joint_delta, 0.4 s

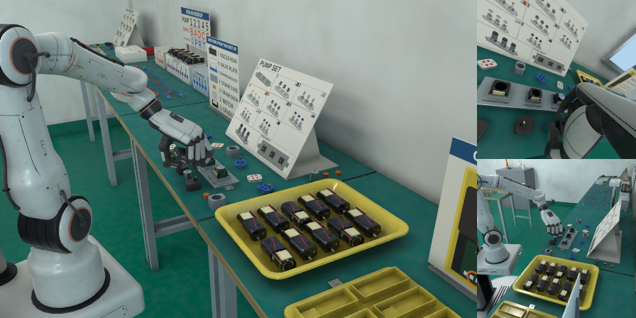R joints -32 -12 129 -62 72 77, 463 105 40, -1 -1 -100, 71 -70 0, 16, tips 25 40 155, 24 94 157, 9 61 105, -14 57 94, -30 55 84. Torso joints 308. Base. Camera -145 -846 585, 59 69 -42, 76 -65 -2

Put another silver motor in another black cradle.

R498520515497469540499t500500500i500499500m500500500r500500500l500500500 B500500500
